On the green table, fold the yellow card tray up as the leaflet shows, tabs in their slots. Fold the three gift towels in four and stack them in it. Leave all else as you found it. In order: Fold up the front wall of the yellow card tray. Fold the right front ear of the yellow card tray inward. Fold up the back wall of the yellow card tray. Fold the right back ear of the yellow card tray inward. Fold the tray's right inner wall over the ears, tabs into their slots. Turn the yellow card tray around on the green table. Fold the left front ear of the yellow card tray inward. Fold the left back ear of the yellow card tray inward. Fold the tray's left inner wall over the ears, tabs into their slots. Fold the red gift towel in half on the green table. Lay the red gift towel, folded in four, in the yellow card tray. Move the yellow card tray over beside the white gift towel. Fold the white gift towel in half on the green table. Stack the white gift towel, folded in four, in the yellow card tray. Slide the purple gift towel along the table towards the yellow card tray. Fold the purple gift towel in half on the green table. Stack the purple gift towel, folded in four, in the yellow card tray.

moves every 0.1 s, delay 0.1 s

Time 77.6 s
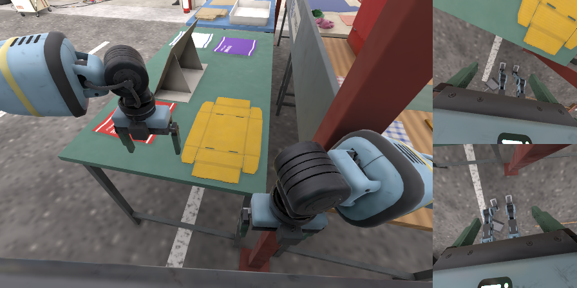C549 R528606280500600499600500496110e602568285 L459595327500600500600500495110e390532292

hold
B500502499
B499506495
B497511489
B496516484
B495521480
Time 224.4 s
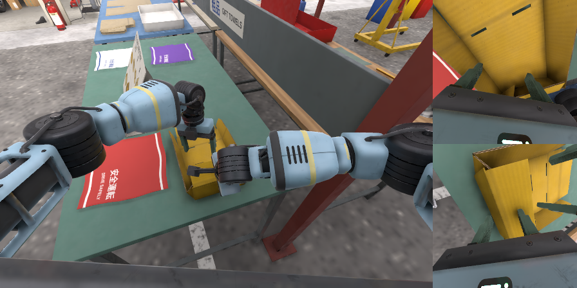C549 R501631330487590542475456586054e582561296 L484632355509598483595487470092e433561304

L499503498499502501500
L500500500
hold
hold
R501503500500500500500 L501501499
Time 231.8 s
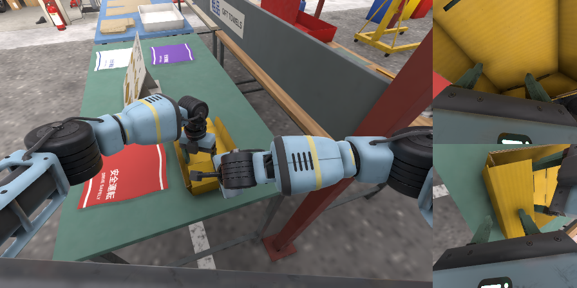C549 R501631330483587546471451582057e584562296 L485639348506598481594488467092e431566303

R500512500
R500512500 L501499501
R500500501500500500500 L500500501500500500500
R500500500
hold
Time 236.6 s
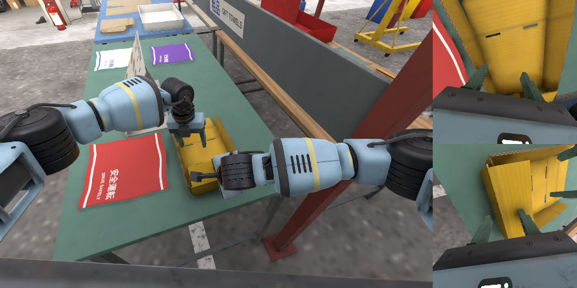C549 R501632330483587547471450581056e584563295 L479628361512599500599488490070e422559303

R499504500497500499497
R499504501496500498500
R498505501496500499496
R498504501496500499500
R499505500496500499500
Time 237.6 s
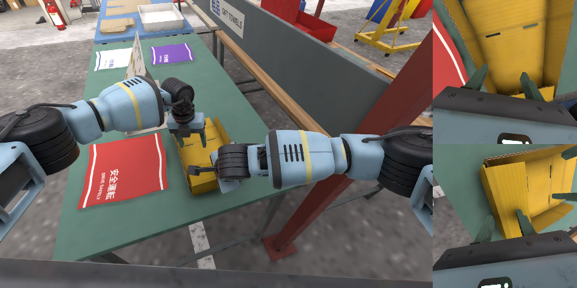C549 R500633332486590541470457585048e581562296 L479628361512599500599488490070e422559303

R499506498496500499500
R499506498496500498500
R500506498496500498500
R500506498496500499500
R500506497496500499497
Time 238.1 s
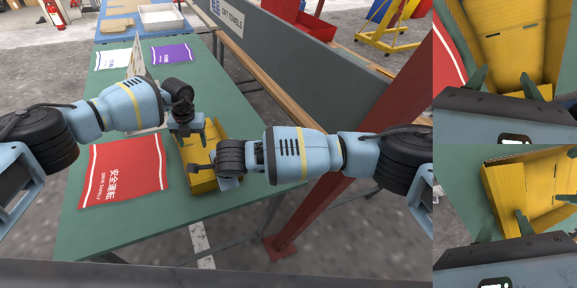C549 R500634333487592537469461587045e579562297 L479628361512599500599488490070e422559303

R500506497496499499500
R499506498496499499500
R499505498496500499500
R499505498496500499500
R499505498496500499500
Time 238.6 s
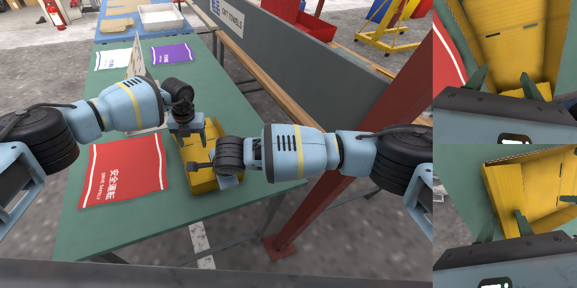C549 R500635332489594532468466589043e578562297 L479628361512599500599488490070e422559303

R499505498497500499497
R499505498497500499500
R500506498496500499500
R500506498496499499500
R500506498496499499497
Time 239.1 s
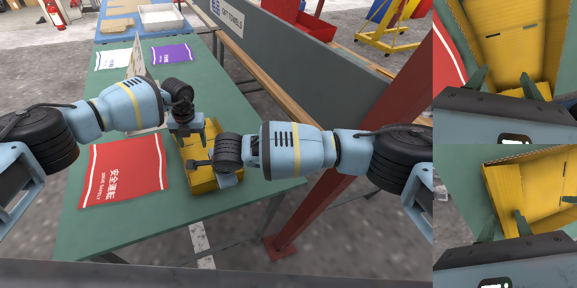C549 R500635332490595528468470590040e577562297 L479628361512599500599488490070e422559303

R500507498496500499500
R500507498496500498500
hold
hold
hold
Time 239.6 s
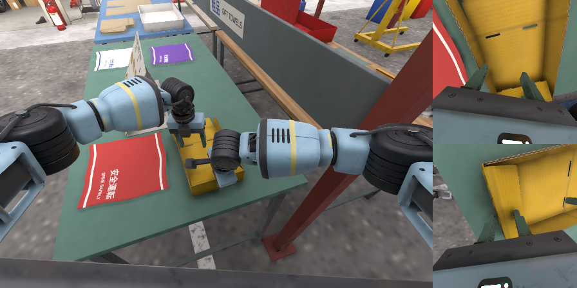C549 R500636332491596525467474591037e576562297 L479628361512599500599488490070e422559303

R500505498497500500500
R500506498496500499497
R500506497496500499497
R500507497497500499500
R500507497496500499500
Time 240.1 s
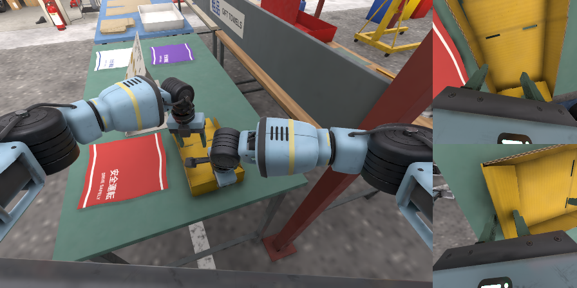C549 R500636332492597522467477592035e575562297 L479628361512599500599488490070e422559303

R500506497496500498500
R500505497496500498500
R500505497496499499497
R500505497496499499500
R500505497497500499500
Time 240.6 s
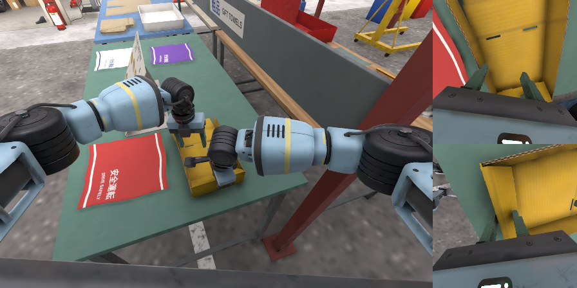C549 R500638332494598517466482593032e573563298 L479628361512599500599488490070e422559303

R500505497497500499500
R501504497496500499497
R501504497496500499500
R500504498497500499497
hold
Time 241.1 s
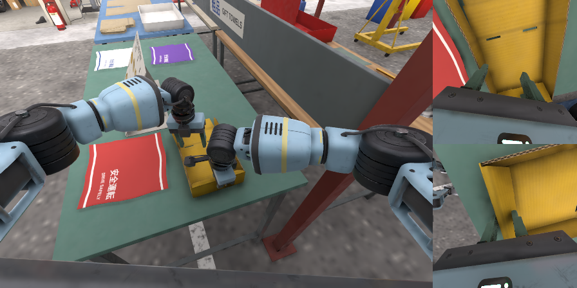C549 R500638331495599512466487593028e572563298 L479628361512599500599488490070e422559303

hold
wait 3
R500503498498500499497
R500504498497500499493
R500504497
R501503497498500499497
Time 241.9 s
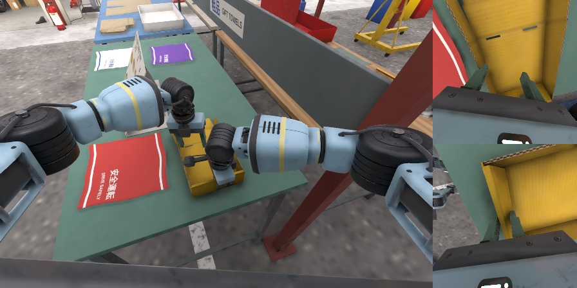C549 R500639331497599509466490594022e571564298 L479628361512599500599488490070e422559303

R501504497497500499500
R501504497497500499495
R501505497497500499500
R501505496496500499492
R501506496496500499500
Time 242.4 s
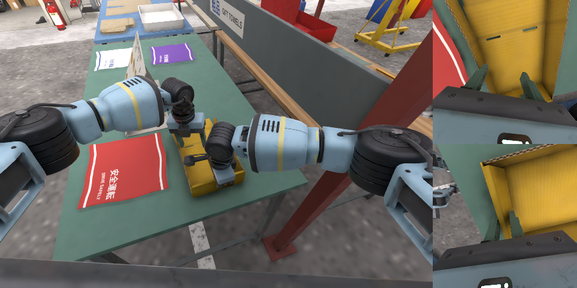C549 R501639330498600507466493594020e570564298 L479628361512599500599488490070e422559303

R501506496496500499500
R501507495495500498500
R501507495495500498500
R501508494495500498500
hold
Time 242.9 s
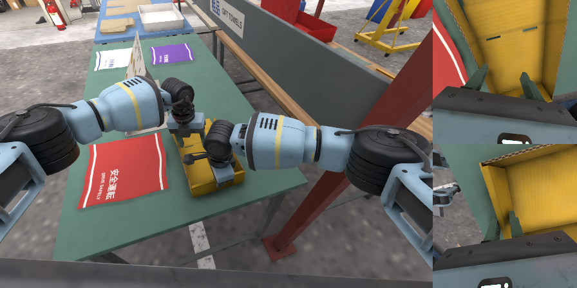C549 R500639330499600503466496594020e569564298 L479628361512599500599488490070e422559303

R502508494496500499500
hold
hold
hold
hold
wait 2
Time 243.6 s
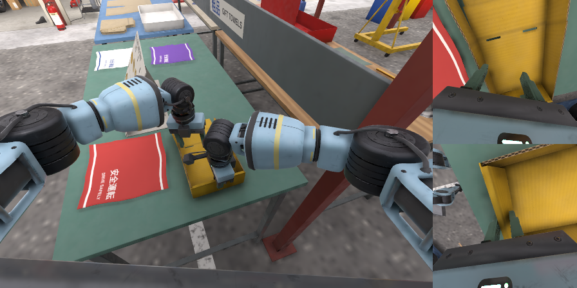C549 R501639330499600502466498594020e569564298 L479628361512599500599488490070e422559303

hold
hold
R501507496
R501506496
R501504496
R501503496
R501502497
R501501498
R501500498
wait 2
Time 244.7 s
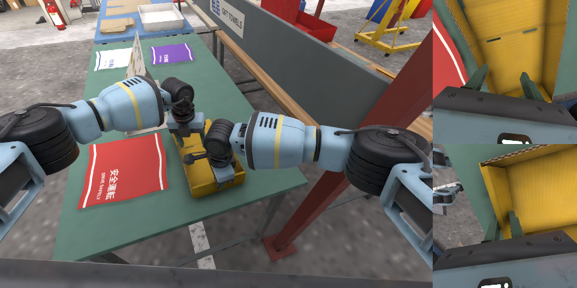C549 R501639329500600501466499594020e569564298 L479628360512599500599488490070e422559303

hold
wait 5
R500501499498500499510
R500501499498500499505
R500501500
R499501500499500500500
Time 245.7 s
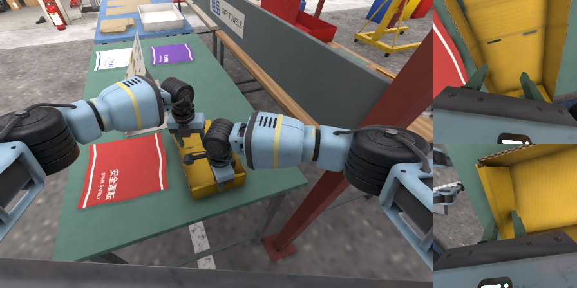C549 R501639329500600500466500594026e569564298 L479628361512599500599488490070e422559303

R499501501
hold
R500503501500500500503
R500505502e497499501
R500506501
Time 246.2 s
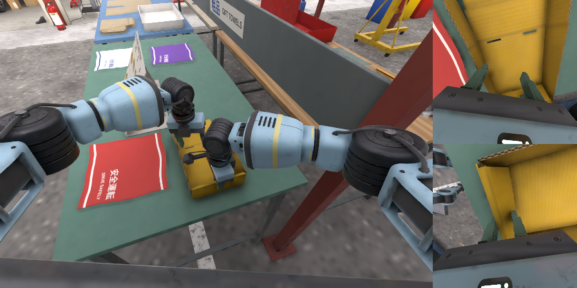C549 R501639329500600500466500594029e568564298 L479628361512599500599488490070e422559303

R499506501
R499506501
R500506501
R500506501
R500506501500500500503
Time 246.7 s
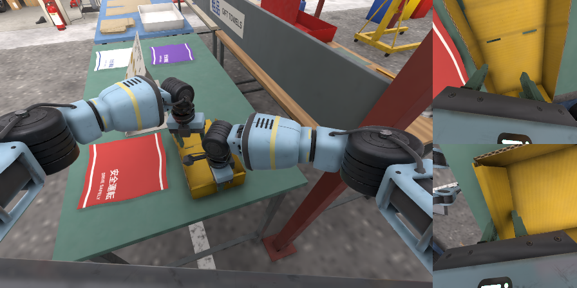C549 R500641329500600499466501594029e567564298 L479628360512599500599488490070e422559303

R500505500
R500505500
R500505500
R500506501
R500506501
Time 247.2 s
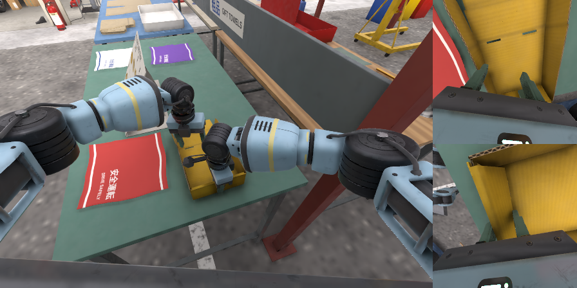C549 R500643330500600499466501594033e566566298 L479628361512599500599488490070e422559303

R500505501
R500504501
hold
hold
R500501500
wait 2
R501501499500500500496
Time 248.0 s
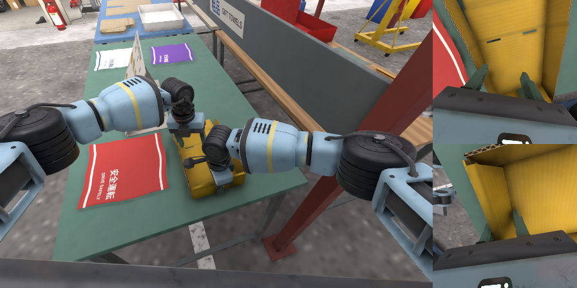C549 R500645330500600499466501594033e566567297 L479628360512599500599488490070e422559303

R501500498500500500492
R501500497
R501500497499500500492
R501500497
R501501497
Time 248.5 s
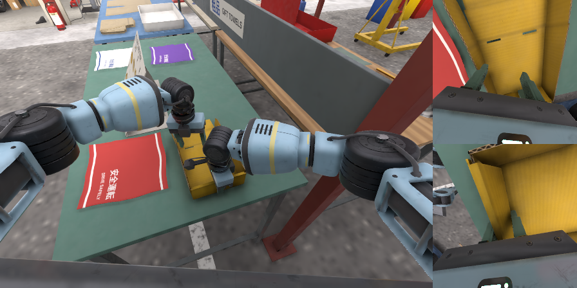C549 R501645329500600500466500594025e567567297 L479628360512599500599488490070e422559303

R501501497499500500492
R501500497
R501500496498500499500
R501500497498500499492
R501501498
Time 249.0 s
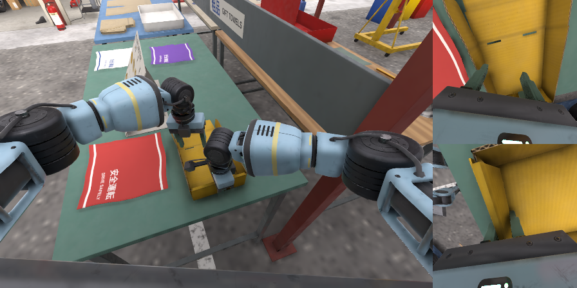C549 R501645327500600501466499594020e568566297 L479628360512599500599488490070e422559303

hold
R501501499498500500492
hold
hold
R500500500499500499494
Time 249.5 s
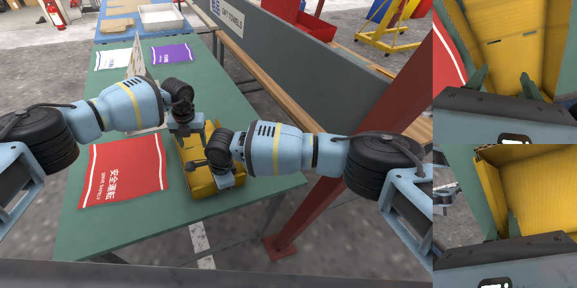C549 R501645327500600500466500594015e569567297 L479628360512599500599488490070e422559303

R500500500499500499494
R500500500499500500495
hold
R500501500499500500496
hold
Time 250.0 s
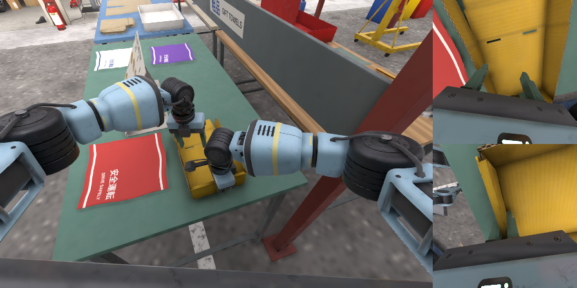C549 R501645327500600499466500594009e568567297 L479628360512599500599488490070e422559303

hold
R500503500500500500505
R500506500
R500509500
R500511500
R500512500500500500505
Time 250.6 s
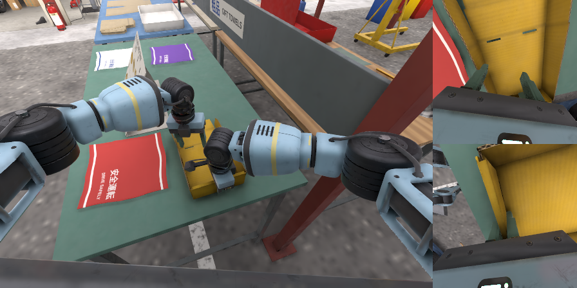C549 R501645328500600499466501594009e568567297 L479628361512599500599488490070e422559304

R500513500
hold
R500511499499500500505
R500512499
R500513499
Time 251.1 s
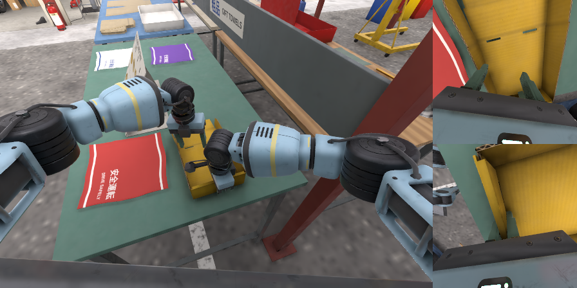C549 R501646328500600499466500594009e567568297 L479628361512599500599488490070e422559304

hold
hold
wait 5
R500510499500500500510 L495492501500500500490
R500506499500500500521 L491486500500499500487
R500505500 L490488501500497501500
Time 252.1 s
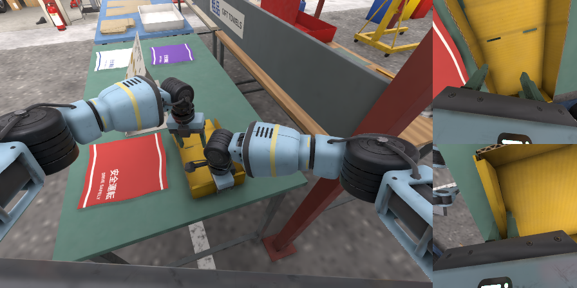C549 R501646327500600500466500594014e568568297 L478627360512599500599489490068e421559304

R500503502499500500505 L491497501499494501500
R500502501 L491500500499493501500
R500498501 L490500500500492501495
R501485500 L490500500500492501500
R500471500 L490500500499493501500
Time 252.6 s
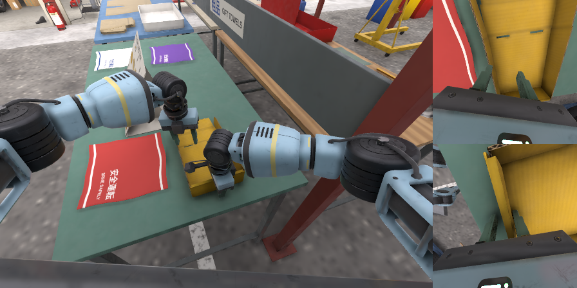C549 R501646327500600499466501594033e568567297 L473623360510600501600490500052e416557302

R500466499 L491500499499493501500
R501467498500500500495 L492501499500493501495
R502468497501500500500e508480503 L492501500500493501500
R504471495502500501492 L492501501499492501500
R511478493506500502500 L493501500499492501500
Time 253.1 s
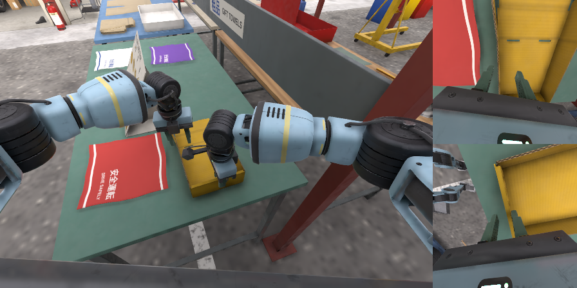C549 R502628326500600500466500594028e572558299 L468623360508600502599492514047e413556302

R518485490509500503494 L494502500500493501495
R524489488509500503500 L495500501500493501500
R528492488509500503496 L496500501500493501496
R529495488508501503500 L497502501500493501500
R530496487506501502500 L498505501499494501494
